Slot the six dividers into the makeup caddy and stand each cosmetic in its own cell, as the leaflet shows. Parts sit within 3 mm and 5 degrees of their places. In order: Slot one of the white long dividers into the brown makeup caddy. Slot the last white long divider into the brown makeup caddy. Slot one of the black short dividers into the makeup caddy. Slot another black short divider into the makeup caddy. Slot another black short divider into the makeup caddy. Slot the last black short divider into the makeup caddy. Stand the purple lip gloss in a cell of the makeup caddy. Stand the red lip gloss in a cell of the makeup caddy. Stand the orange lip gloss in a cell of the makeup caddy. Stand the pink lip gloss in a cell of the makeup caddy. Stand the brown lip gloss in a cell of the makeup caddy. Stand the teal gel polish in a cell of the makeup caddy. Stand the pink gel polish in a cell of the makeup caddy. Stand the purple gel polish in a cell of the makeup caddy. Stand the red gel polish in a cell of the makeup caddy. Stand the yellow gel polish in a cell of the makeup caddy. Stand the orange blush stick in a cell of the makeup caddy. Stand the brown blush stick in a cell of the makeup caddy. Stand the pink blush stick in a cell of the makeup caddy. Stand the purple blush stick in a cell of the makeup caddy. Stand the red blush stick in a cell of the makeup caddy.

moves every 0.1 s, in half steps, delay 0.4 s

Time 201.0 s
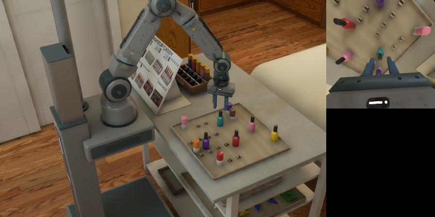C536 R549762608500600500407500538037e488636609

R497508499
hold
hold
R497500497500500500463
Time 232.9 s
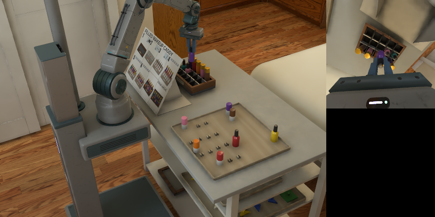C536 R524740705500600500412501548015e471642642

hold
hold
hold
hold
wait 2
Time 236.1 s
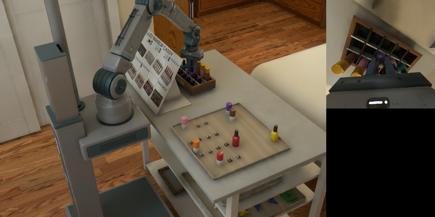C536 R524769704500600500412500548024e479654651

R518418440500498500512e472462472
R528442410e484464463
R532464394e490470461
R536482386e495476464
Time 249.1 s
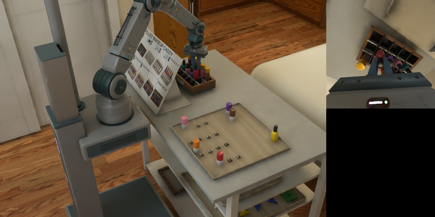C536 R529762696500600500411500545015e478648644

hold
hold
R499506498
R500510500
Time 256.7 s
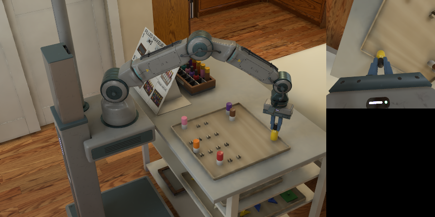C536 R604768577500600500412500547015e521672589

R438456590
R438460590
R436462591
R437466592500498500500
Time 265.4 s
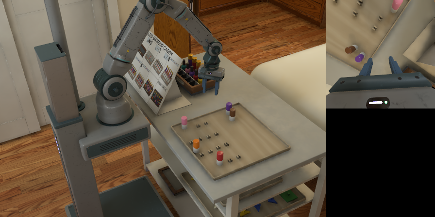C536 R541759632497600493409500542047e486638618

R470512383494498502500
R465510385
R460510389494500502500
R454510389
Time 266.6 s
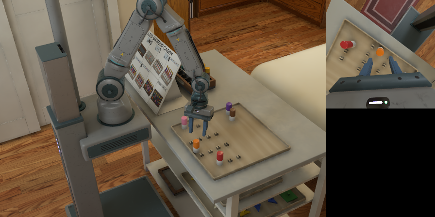C536 R520764568494599485409500541047e484633591

hold
hold
hold
R492498501
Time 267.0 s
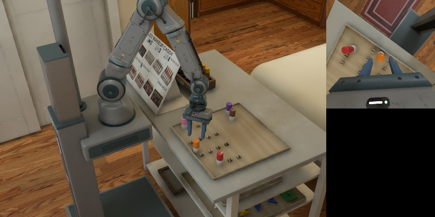C536 R519765565493599485409500541047e483632590

R490498502
R490498502500500500500
hold
hold
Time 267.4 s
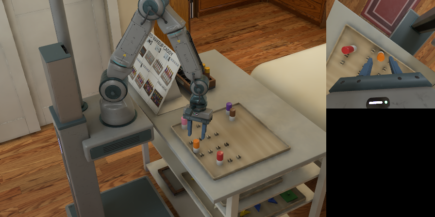C536 R520765565493599485409500541047e481631590

hold
R497512497
R498526494
R500542494
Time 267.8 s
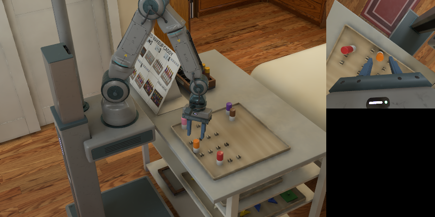C536 R519764566493599485409500541047e479630591

R502550495500500500500
R502544495
R502530495
hold
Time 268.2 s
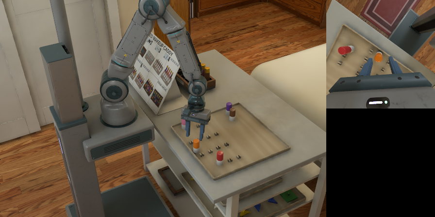C536 R518767566493599485409500541047e481631591

R501506497
R497502499
R496500500500500500460
R494500500500500500460
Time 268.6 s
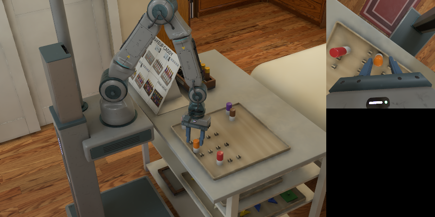C536 R518774565493599484409500541047e489636590

R494500500500500500465
hold
hold
hold
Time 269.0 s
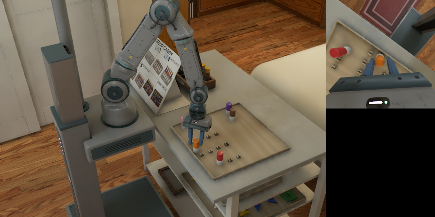C536 R519775565493599484409500541026e489635591

hold
hold
hold
hold
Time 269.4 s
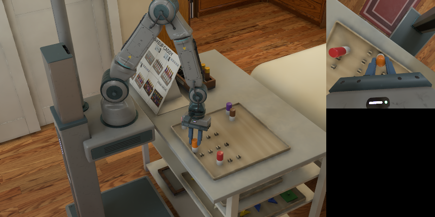C536 R518774566493598484409500541025e489635591

hold
R500502496
R500502496
hold
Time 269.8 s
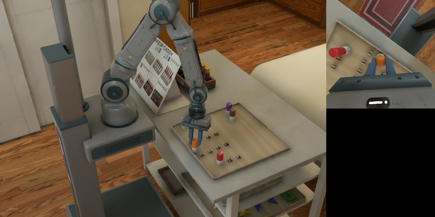C536 R518774566493598484409500541025e489635591

hold
R499488498e505502519
R500472500
R502444510
R505424524500498500500
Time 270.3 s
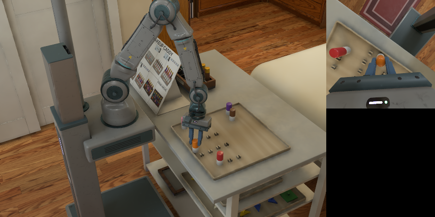C536 R518775565493598484409500541025e489635591

R512420553
R515430580500498500500
R519438595500498500500
R520442597
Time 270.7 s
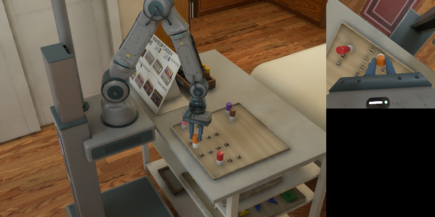C536 R519767567493599485409500541025e484632593

R522446598
R521450601501498502500
R519454602
R519458602503498501500
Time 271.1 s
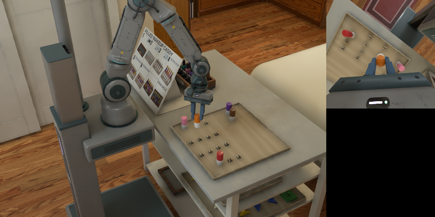C536 R522752584494598484408500540025e469625598

R518464602
R518470602503498501500
R516476603
R512482605501498502500
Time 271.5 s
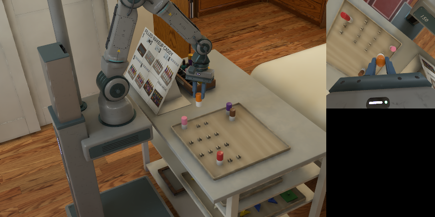C536 R525740606494598484408501539025e464624602

R498484612
R487488618502498499500
R481494619502498499500
R478500617
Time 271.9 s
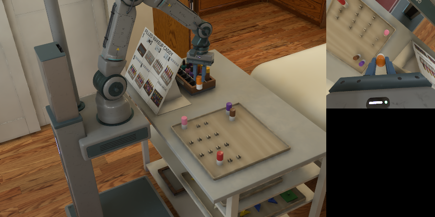C536 R528734628493599484407500538025e466625608

R479508615500498500500
R480514610
R475520608503498501500e503534580
R467524609
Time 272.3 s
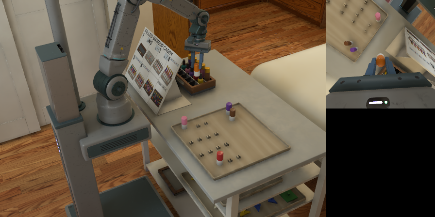C536 R525731652494599484407500537025e467628615

R464532608500498500500
R465536605500498500500
R462540602
R457542602502498499500
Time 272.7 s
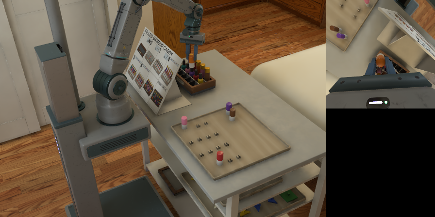C536 R521734676494599484407500536025e470632626

R456548598
R458550593503498501500
R466558575503498501500
R478562549
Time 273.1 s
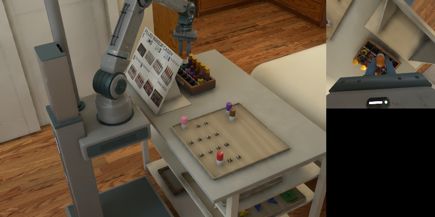C536 R513741698494598484406500535025e471640639

R490552523
R497534508
hold
R502506495
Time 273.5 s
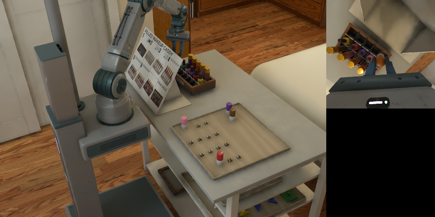C536 R505752716494599484406500533025e471650652

hold
hold
R501500497
hold
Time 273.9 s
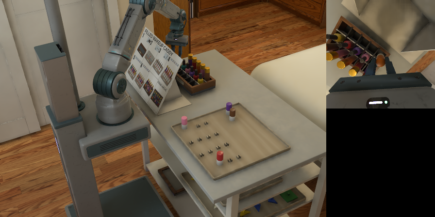C536 R504758718494599485406500533025e472655656

R501500497
R503500497
hold
hold
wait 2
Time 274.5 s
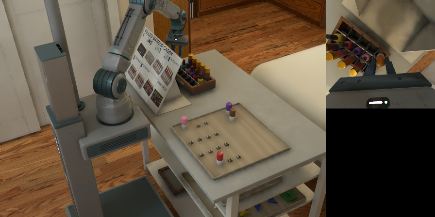C536 R505758718494599485406500533025e472654656

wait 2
R499514498
R499528496500498500500
R497550497
R499560496
R500552496
R501532497500500500500
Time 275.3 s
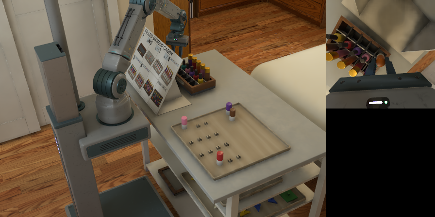C536 R505759718494599484406500533025e472655656

R501514497
hold
hold
hold
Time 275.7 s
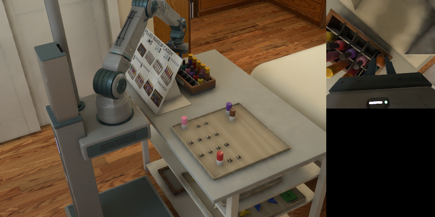C536 R504769718494599484405500532025e474659659

R503506497
R503512497
R503514497
R501510497500500500510
R501506497
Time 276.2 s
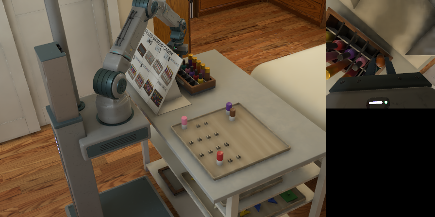C536 R504770718495599484405500532025e474660660

hold
hold
R500498496
R500488496
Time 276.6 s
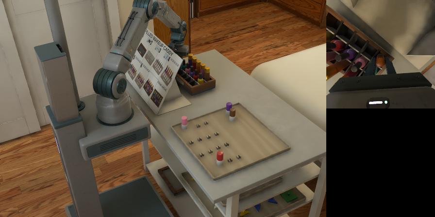C536 R505772718495599484405500532036e474662661

R500472496
R503442492
R507418485
R521412464
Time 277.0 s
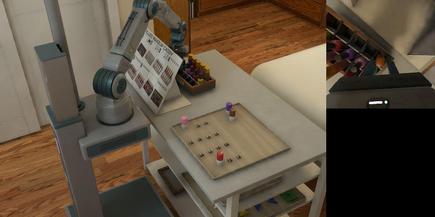C536 R505772718495599484405500532035e474662661

R535424440500500500512
R552456416
R559484403
R563508397
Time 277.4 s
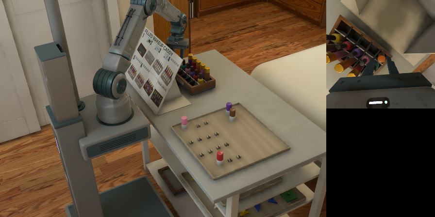C536 R505759716495599484405500532035e473656657

R563514395e513496484
R563518395
R562518397
R563518395
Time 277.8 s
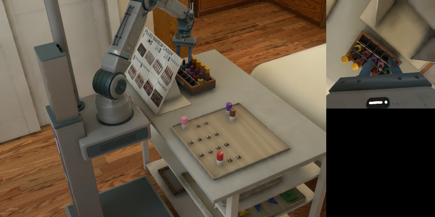C536 R515751700495599484405500532047e474646646

R563516395
R561516396
R562518397
R563518397500498500500
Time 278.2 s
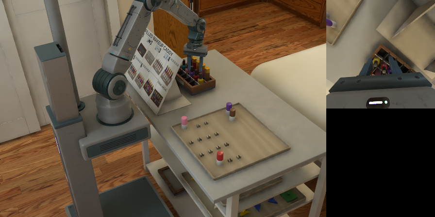C536 R528755679495599484405500532047e479643638

R563518395
R561518396
R561518396
R562518397
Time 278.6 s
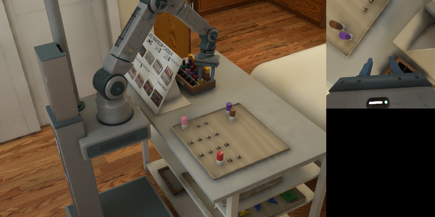C536 R540758658494599484405500532047e486643629

R562516399
R555516408
R547514422
R533510445
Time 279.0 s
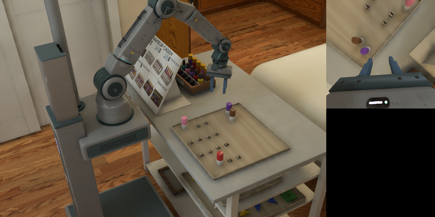C536 R552761636494599484405500532047e494645621

R516504468
R502500489
hold
hold
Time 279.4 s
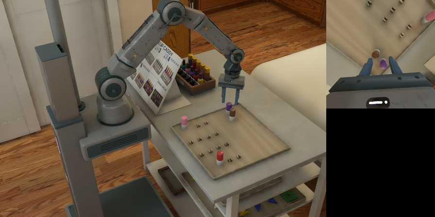C536 R563764619494599484405499532047e501649613

hold
hold
hold
hold
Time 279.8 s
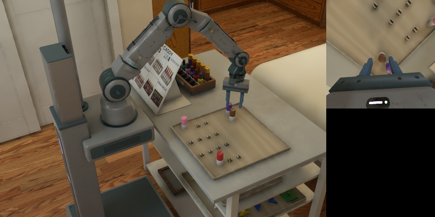C536 R566765615494599484405499531047e501648612

hold
hold
hold
hold
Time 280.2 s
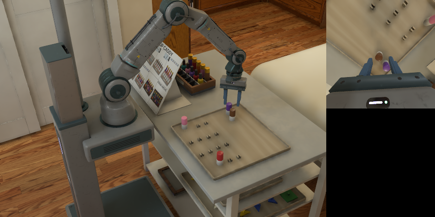C536 R563763617495599484405500531047e499646613

R502504495
R500502496
hold
hold
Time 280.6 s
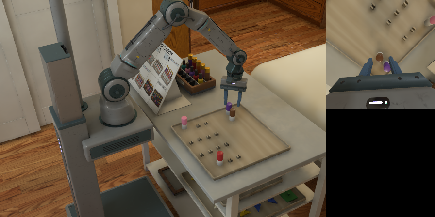C536 R564764617494598484405500532047e500647612

R492498501
hold
R499510496
R501520497
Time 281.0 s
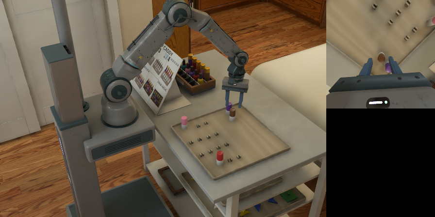C536 R565765616494599484405500532047e500647612

R501536497
R501546497502500499500
R497542499e533542520
R497528499
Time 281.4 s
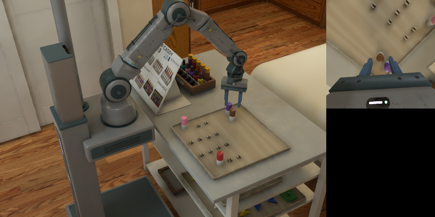C536 R564765616495599484405500532047e499647613

R497516499
hold
hold
R497500499500500500460
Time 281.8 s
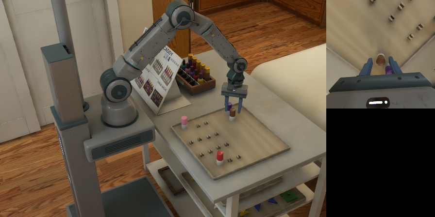C536 R565773616495599484405500532047e503651614

R497500499500500500460
R499500498500500500471
hold
hold
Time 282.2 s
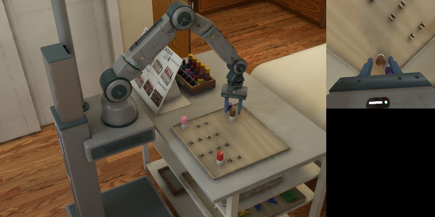C536 R565774616495599484405500532045e504652615

hold
hold
hold
R496500500
R492498501
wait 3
R499490498
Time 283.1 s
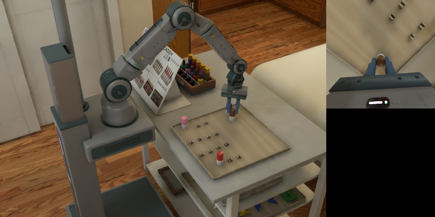C536 R565774616494599484405500532025e504652615

R497472499
R497444499
R496422500
R493404503
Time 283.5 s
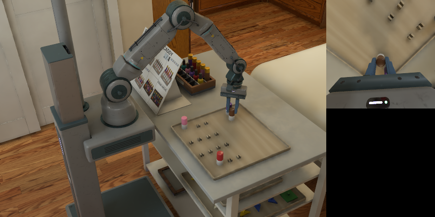C536 R564774617494599484405500532025e503651615

R485398512
R468404529
R452418548
R436440563
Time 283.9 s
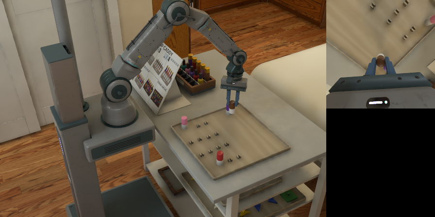C536 R564761617495599484405500532025e498646613

R429460572500498500500
R425474578
R426482582
R429488583
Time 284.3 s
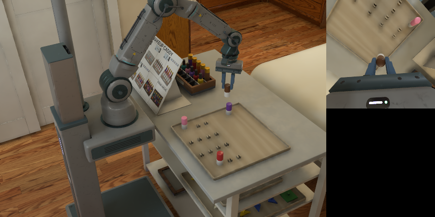C536 R557743624495599484405500532025e486636612

R432494586
R436500586
R441508587
R448514588501498502500
